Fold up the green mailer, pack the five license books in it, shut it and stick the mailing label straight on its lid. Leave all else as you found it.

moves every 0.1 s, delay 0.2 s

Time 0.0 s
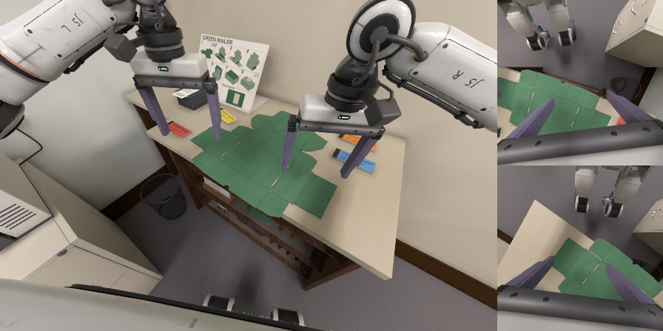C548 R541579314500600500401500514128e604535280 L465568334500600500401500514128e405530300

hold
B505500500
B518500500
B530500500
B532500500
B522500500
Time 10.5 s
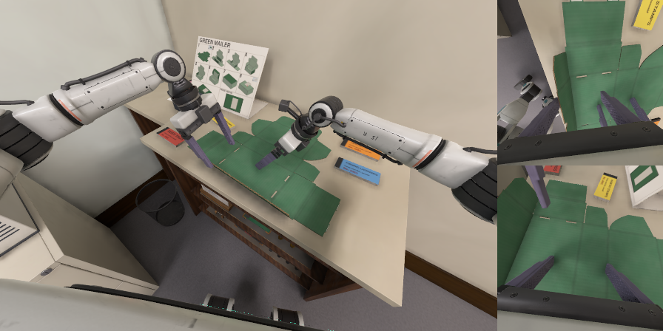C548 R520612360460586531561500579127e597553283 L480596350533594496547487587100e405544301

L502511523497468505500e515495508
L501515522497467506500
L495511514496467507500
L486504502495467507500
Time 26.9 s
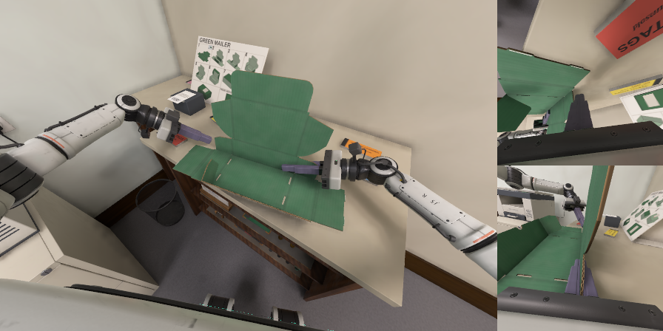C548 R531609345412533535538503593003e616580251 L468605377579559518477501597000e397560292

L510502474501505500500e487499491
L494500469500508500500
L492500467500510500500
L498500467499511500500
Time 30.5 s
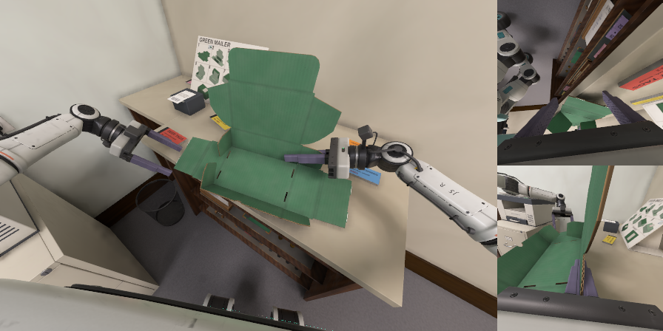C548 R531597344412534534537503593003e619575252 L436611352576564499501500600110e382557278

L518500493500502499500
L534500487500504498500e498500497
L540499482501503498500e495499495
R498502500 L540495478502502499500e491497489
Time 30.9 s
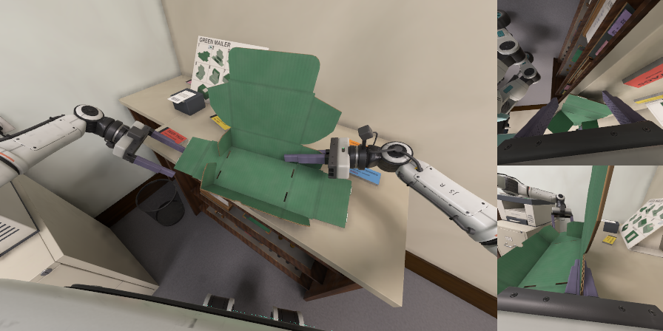C548 R531597344412534534537503593003e619574252 L443611350577564498503500600110e382557277

R496512500 L530488475507498501500
R498523500 L517480473513493503500
R499529500500501499500 L513476473516491505500
R501530501 L517478475515490506500
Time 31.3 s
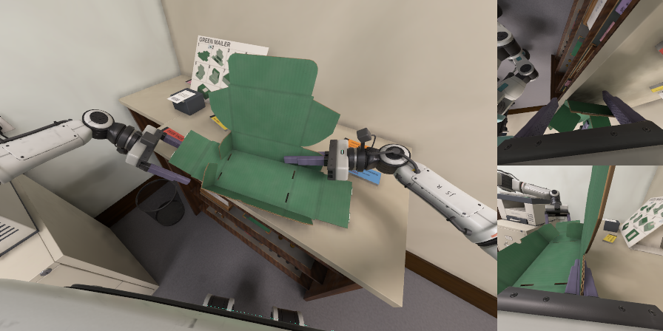C548 R531602344412533533536503593003e618577252 L456605339576565508498489599110e373552266

R501521501 L523481481513491507500
L527483486511494507500
R501505501500502497500 L528486497506501508500
L528489508501509510500
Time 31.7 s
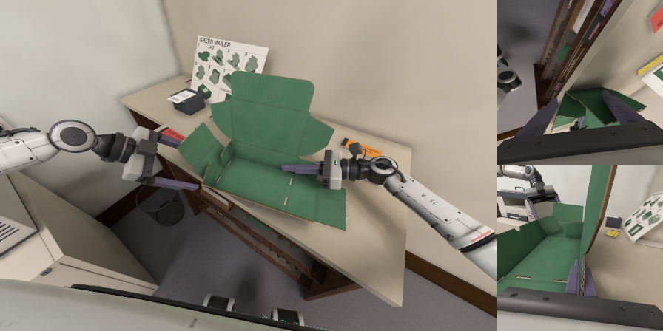C548 R531609344411532533536503593003e615581252 L465597331565569532487468594110e368544256

L526494513498513510500
R500505500 L522497512498514511500
L519498509499513513500
R500505500 L517500506500512516500e532497541
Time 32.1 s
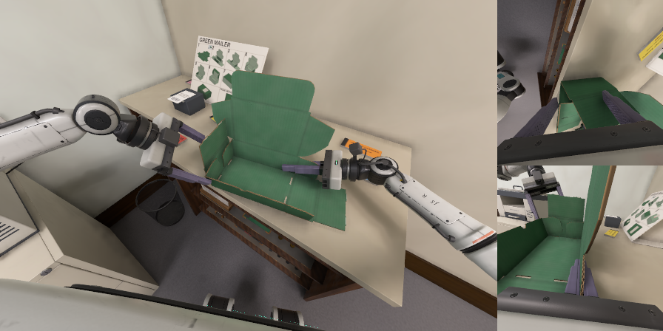C548 R531609345412533535537503593003e616580251 L475594335558579522508468594110e378550274

L515503502501510521500
L515505498502508525503
L513508497502507527503
L509512498501507528496
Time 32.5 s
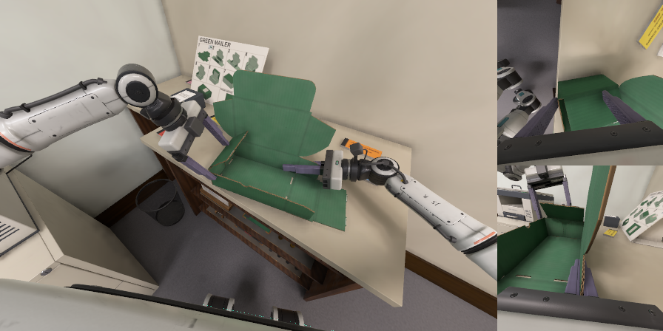C548 R532609345412533535538503592003e616580251 L481594336534593516530473591110e393547292

L504517499499507526500
L501521500496508523490
L499528499493507517500
L495529499492505511497
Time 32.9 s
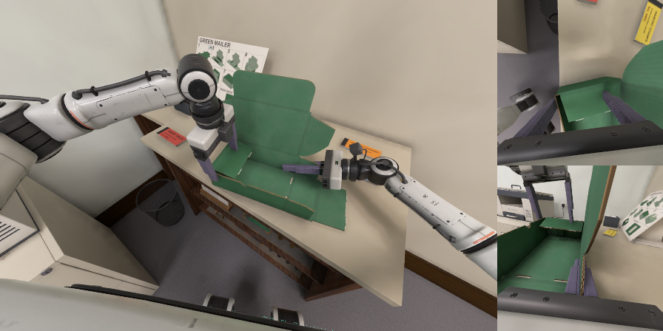C548 R531609345412533535538503592003e616580251 L483598337498599516546487588103e413543305

L489525496494507508500
L484517495499511508500
L482507499504518509500
L480501507507524510493e489491497
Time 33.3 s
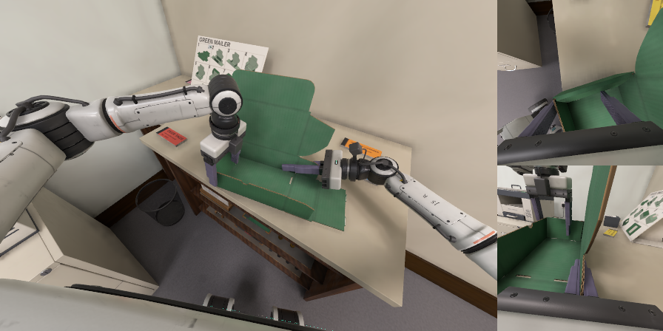C548 R531609345413533535538503592003e616580251 L481607335486598512558499581100e418545306

L482498512509527510500
L484498515510527509486
L487498517511527508500
L489499517512526507479
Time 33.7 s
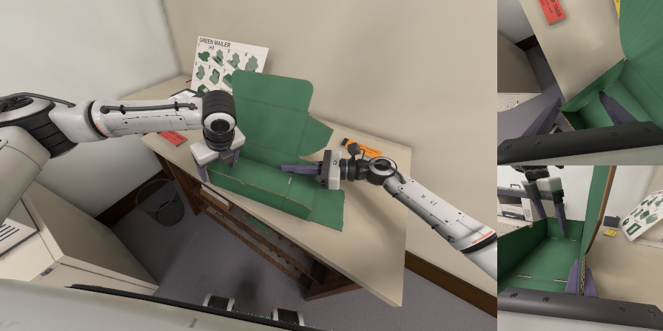C548 R530609345413533536539503592003e616580251 L476606338484593532586498550080e412542304

L493499516512526506500
L494501516512526505490
R503505496499497499490 L499502514512526503481
L503503511512527501460
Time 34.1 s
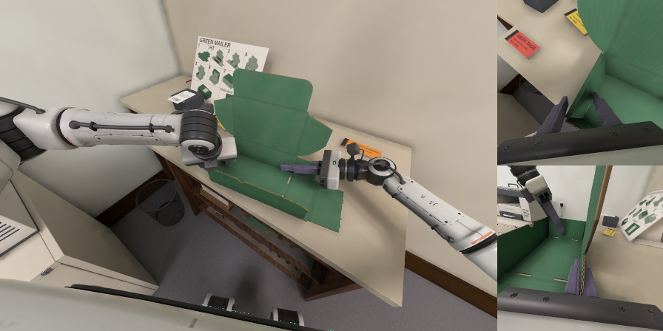C548 R530609346413533538540502591004e616580251 L475606344498585553600498508056e402541299

L507509507511526501490
L511516504508522501490
L511517503504513502494e498505498
L504509503502503502484e503501503
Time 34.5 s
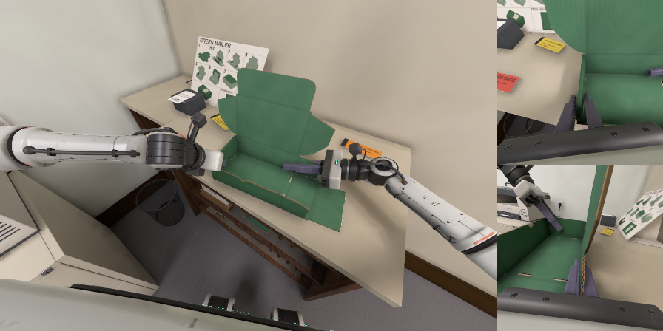C548 R532609346414533538541502591003e616580250 L479607346525575562594498465016e390543290

L500501501
hold
hold
hold
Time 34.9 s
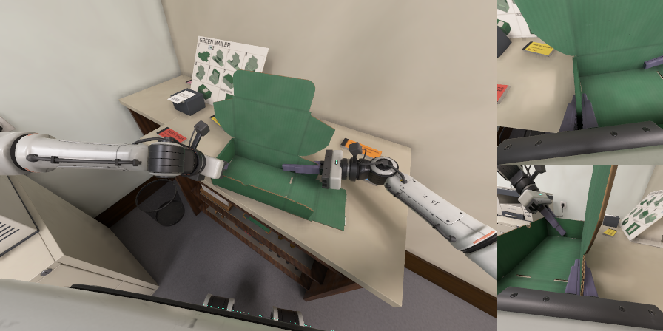C548 R532609345413533536539503592003e616580251 L480609346526574562592500462009e390543290

hold
R498505497500499499522
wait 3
R499500500500499500500
hold
R510495496
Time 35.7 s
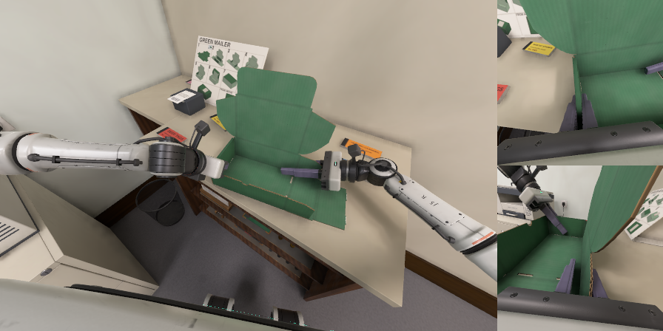C548 R531610344413534535538502593025e616580251 L480609346525574562593500462009e391543290

R530488488
R546482482
R549480480
R548481481499501500503
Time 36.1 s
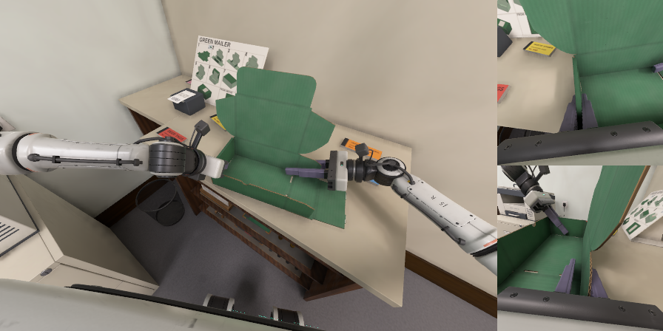C548 R540607341413534535538502593025e622577244 L480609346525574562593500463009e391543290

R546484483499503499500
R537491490497509496490e519475474
R521502502494518493500
R509508510494523491481
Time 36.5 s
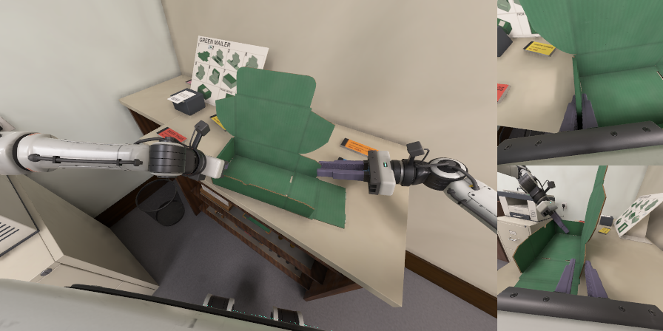C548 R561599334415536538542503591028e631567233 L480609346525574562593500463009e391543290

R503509510495521492500
R503508508495518493500
R500508509495517494493
R494508512496515495500e500492513
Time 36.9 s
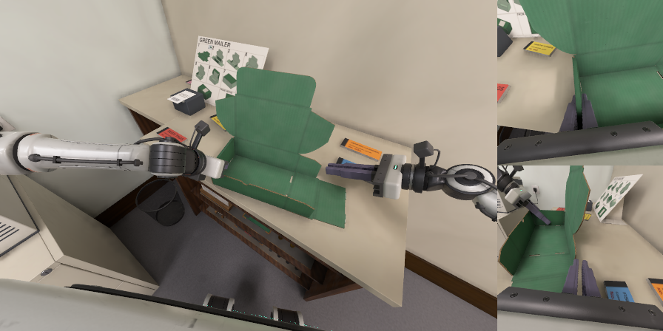C548 R565603337436550558568503573007e635558229 L480609346525574562593500463009e391544290

R489508514497513496500e496502518
R488506512497512496500
R483504503498506497500
R480501493500499499500
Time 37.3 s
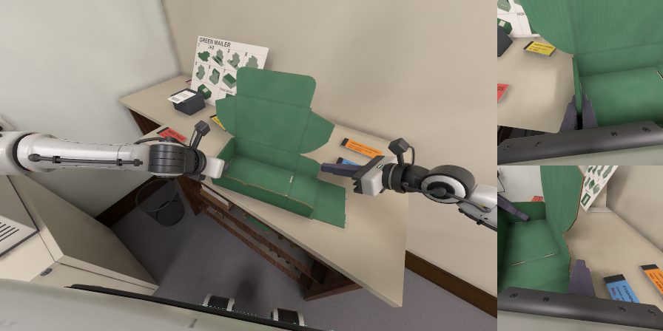C548 R561606342453558567582501557000e633559235 L480609346525574562593500463009e391543290

R483499481500495500500
R485497473500492500500
R482497473500490500500
R476498477500488500500
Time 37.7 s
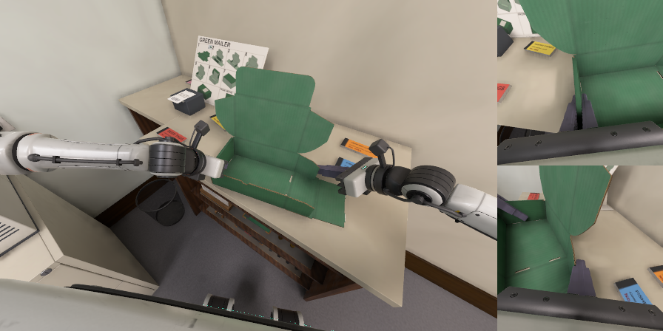C548 R554606337453559566581500558000e634559234 L480609346526574562593500462009e390543290

R471499485500489500500
R468499493500492501500
R467499502e490509523
R469499510e486512527
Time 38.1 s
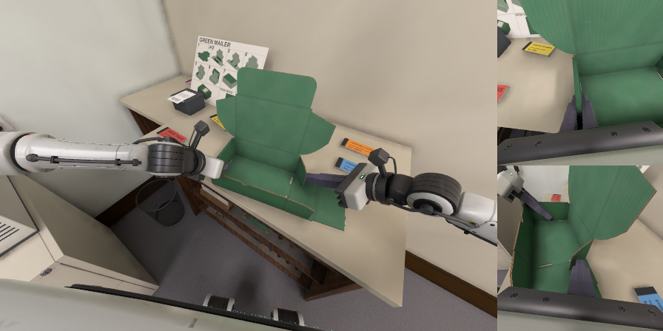C548 R543605329443559558571499570000e633560237 L480609346526574562592500462009e390543290

R473500518
R478501522
R486501524500500500500
R493501522
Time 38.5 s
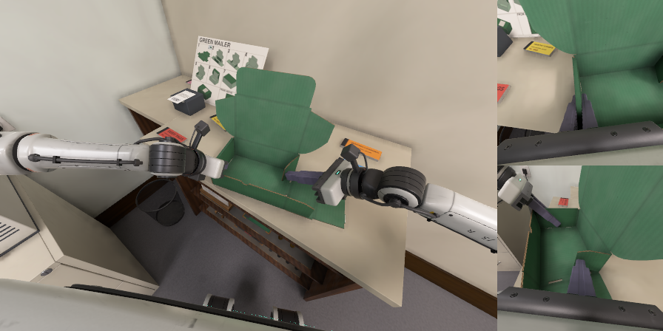C548 R530605334442559557570500572000e626566249 L480609346525574562593500463009e391544290

R498501513
hold
hold
R492495482500487496500
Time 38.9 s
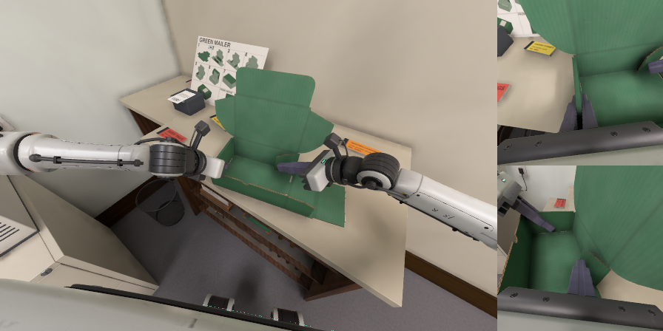C548 R527606341442559556570500572000e622567253 L480609346525574563593500463009e391544290

R482489465500475491500
R475481467499475487500
R470474477497480484500
R466468494496489482500
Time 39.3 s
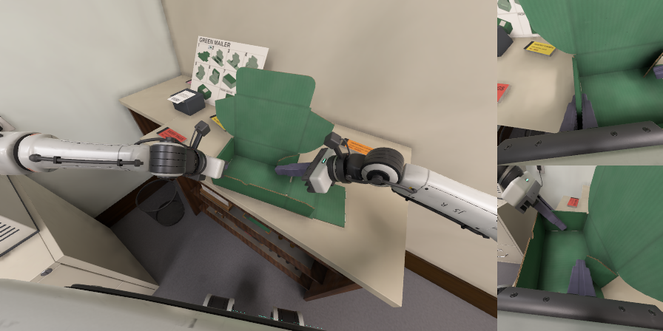C548 R522602332436564542552495586000e622561257 L480609346525574563593500463009e391544290

R463465510497498482500
R458472521497501485500
R455482527498501489500
R453491532498501492500
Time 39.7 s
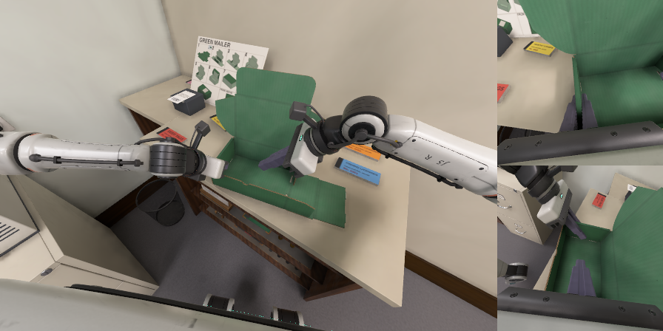C548 R507588332450581531537487592000e603548280 L480609346525574563593500463009e391544290

R453498534499501495500
R459511529500501497500
R470522522
R486523512501501500500
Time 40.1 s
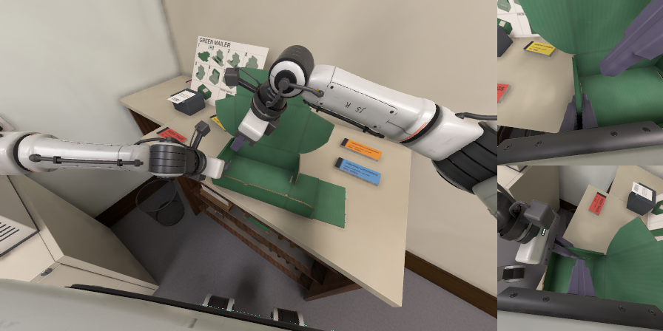C548 R486586345460587528537487592000e576542292 L480609346525574563593500463009e391544290

R498519504
R503516501
R505520500 L500500500500500500515
R505521500 L500500500500500500504
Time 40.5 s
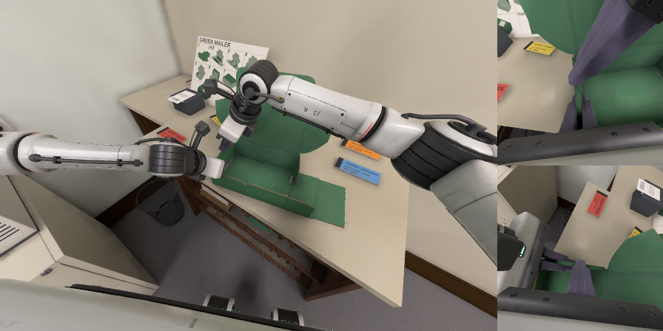C548 R480593349461587530537486592000e571545292 L480609347525574563593500463009e391544291

R505521500498500498500
hold
hold
hold
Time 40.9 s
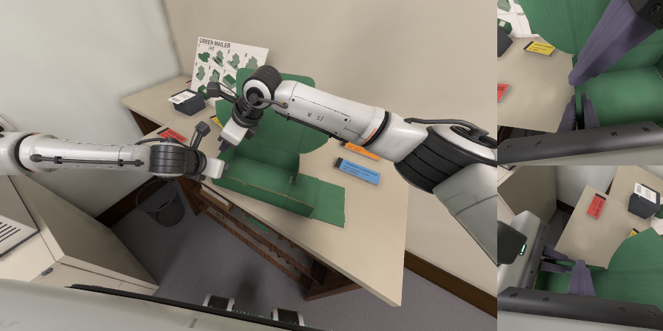C548 R480593349459586531537485592000e573546292 L480609346525574563593500463013e391544291

hold
hold
hold
hold
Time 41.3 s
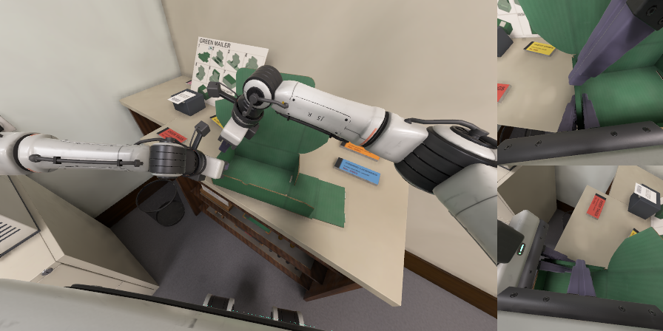C548 R480593349459586531537485592000e573546292 L480609347525574563593500463013e391544291

hold
hold
hold
hold
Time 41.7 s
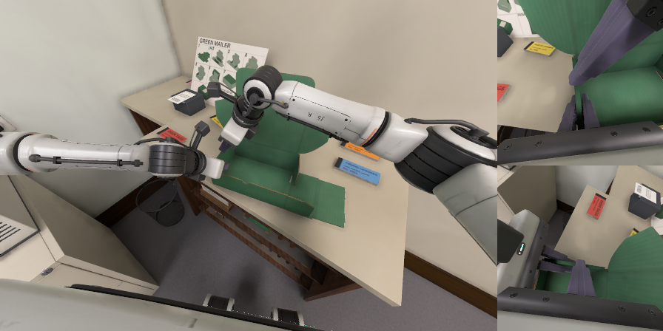C548 R480593349459586531537485592000e573546292 L480609347525574563593500463013e391544291

hold
hold
hold
hold
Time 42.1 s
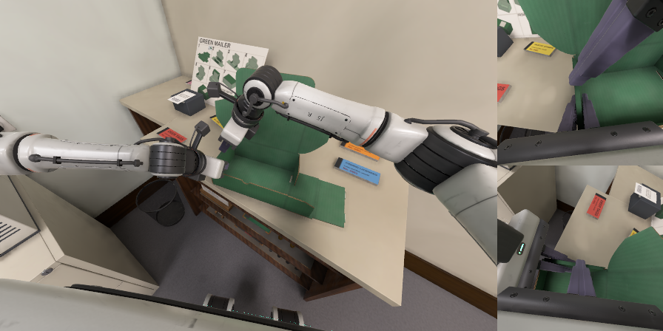C548 R480593349459586531537485592000e573546292 L480609347525574563593500463013e391544291

hold
hold
L500503502
hold
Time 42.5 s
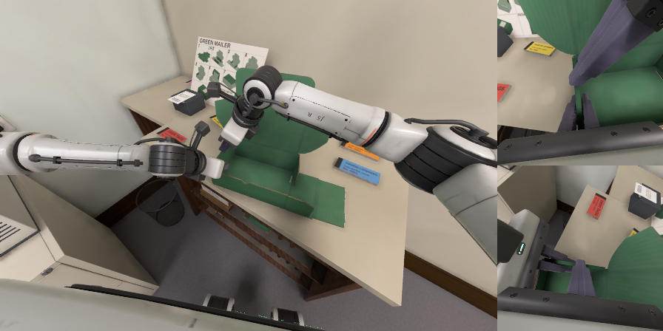C548 R480593349459586531537485592000e573546292 L480609347525574563593500463013e391544291

L500502502
hold
hold
R509497496498500498500 L500501502500500500487
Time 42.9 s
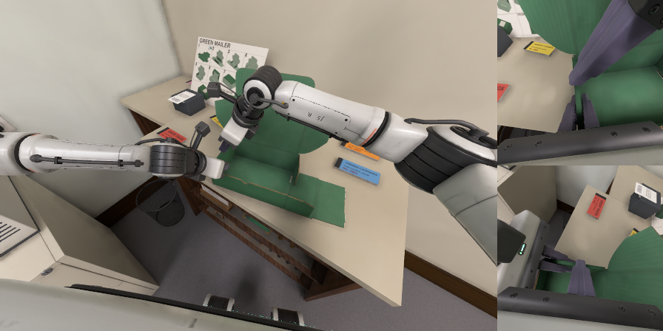C548 R480593349459586531537485592000e573546292 L480609347525574563593500463013e391544291

R515477490498500499500
R525469480499500502500 L500500500
R537480468499500504500
R544490465500499506500
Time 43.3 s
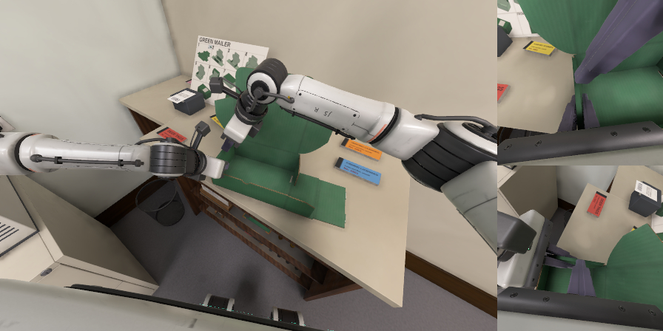C548 R485586345459586529537486592000e580542290 L480610347525574563593500463013e391544290

R547495466499499507500
R548499468499499508500e559511463
R549503471499499509500e556512456
R550505473499499510500
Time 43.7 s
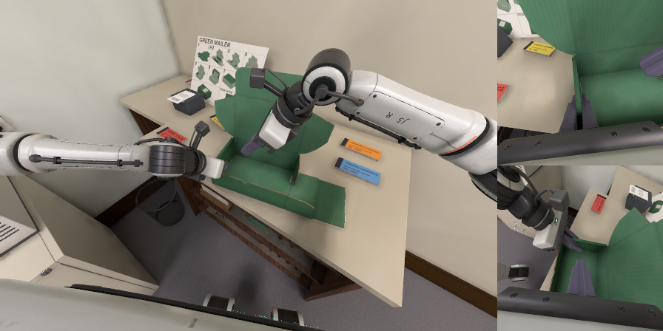C548 R504582331451582529538490592000e606546278 L480609347525574563593500463009e391544290

R551506474500499510500
R551506474500499510500
R550508474499498510500
R546515473500494509500
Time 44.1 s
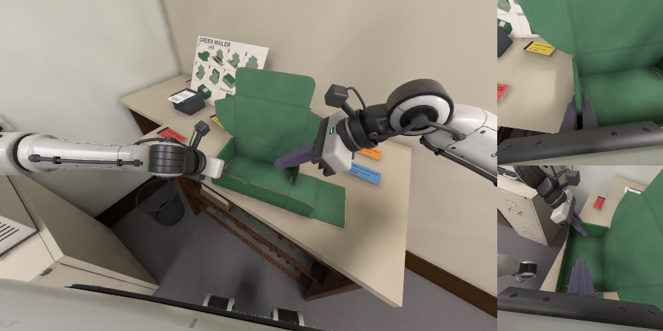C548 R526583319439574529538495592000e628551253 L480609347525574563593500463009e390544290

R542525472500489509500
R534535472500484509500
R525540471501481507500
R508535464501485505500
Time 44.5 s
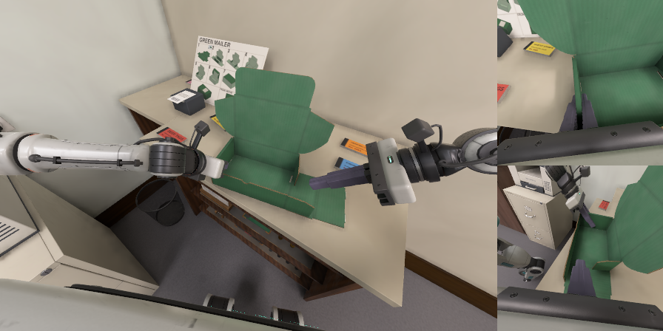C548 R546592307426565521527500596000e636552229 L480609347525574563593500463009e391544290

R490526460501490503500
R469515477
R460507502500498500500e493516524
R477503519e492514528
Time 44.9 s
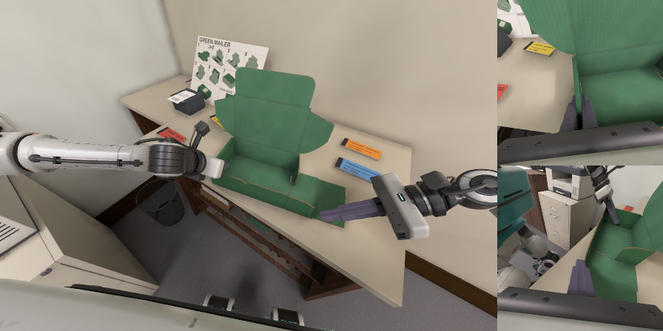C548 R546605292419559507508500600000e637554225 L480609347525574563593500463009e391544290

R501500529
R509500533
R505500534
R495500532
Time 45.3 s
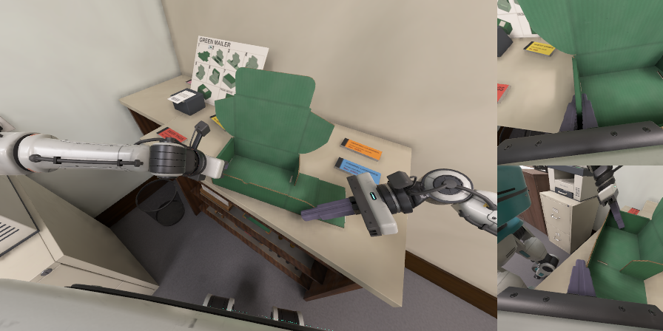C548 R539606301419558505507500600000e633560236 L480609347525574563593500463009e391544290

R485500530
R477500524
R472500518
R469500510
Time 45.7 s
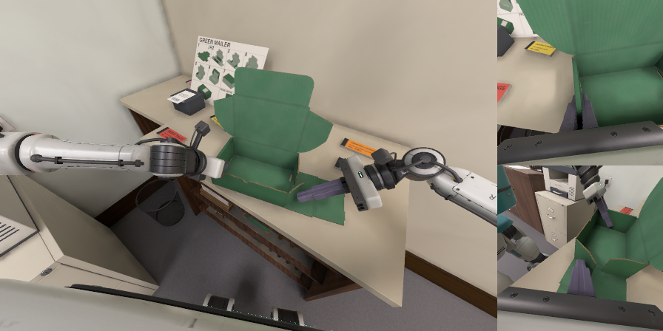C548 R535606314419559505506500600000e627564248 L479609347524574563593500464009e391544291

R468500502
R470500495
R476500490
R487500492
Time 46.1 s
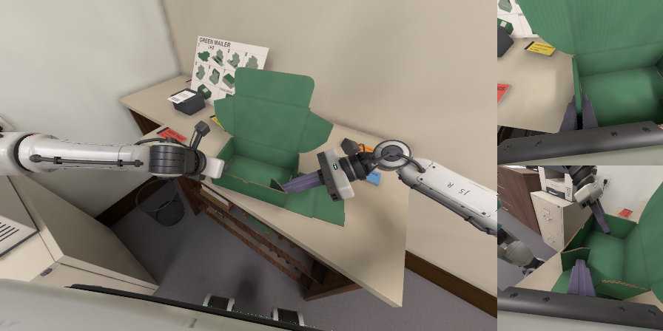C548 R522606317419559505506500600000e622567255 L480609347525574563593500463009e391544290

hold
hold
hold
R520491511500503500500
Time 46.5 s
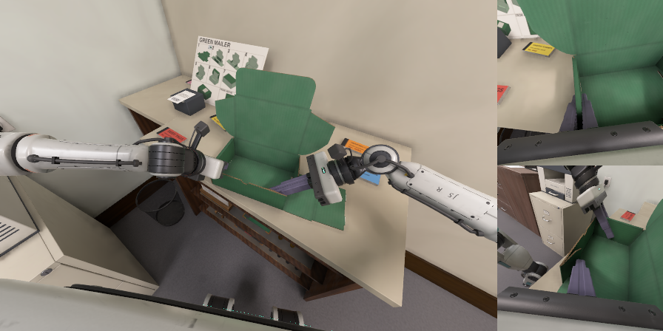C548 R517606315419559506507500600000e621567255 L480609346526574562592500461009e390544290

R540482519500506500500
R550477507500510500500
R550476490499513500500e530473456
R550474481499514499500
